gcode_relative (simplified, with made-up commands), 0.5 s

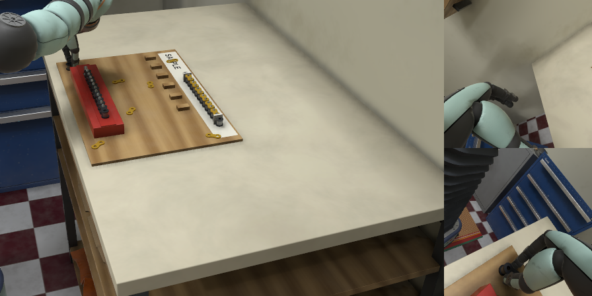R 417 -262 851, 0 -1 -100, 10 99 0, 1, tips 13 28 105, 14 46 106, 5 37 62. L 466 -56 1175, 0 0 -100, -100 0 0, 81, tips 13 10 103, 18 -89 104, 3 -90 105. Camera -212 -1378 1426, 59 60 -54, 73 -69 4

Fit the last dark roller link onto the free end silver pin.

T1 G91 G1 X-1.2 Y-7.8 Z29.4 A0.1 B0.1 C-11.0 S0.0
T1 M100 (middle) 0.0 0.1 -2.5
